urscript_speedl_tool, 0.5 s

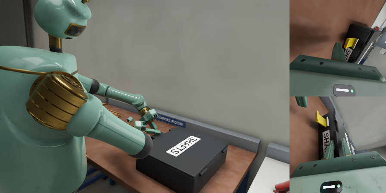R 78 413 893, 97 16 18, 19 -97 -16, 23. L 88 459 1030, 53 71 -45, 54 -70 -46, 0. Base. Camera 509, 1 24 97, 100 -4 0

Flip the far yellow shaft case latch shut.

speedl(in_tool([0.000, 0.000, 0.000, 0.00, 0.00, 0.00]), a=5) # right
rq_move(201) # right
speedl(in_tool([-0.004, 0.001, 0.065, 0.00, 0.00, 0.00]), a=5) # left
rq_move(254) # left
set_base([0.000, 0.000, 0.000])
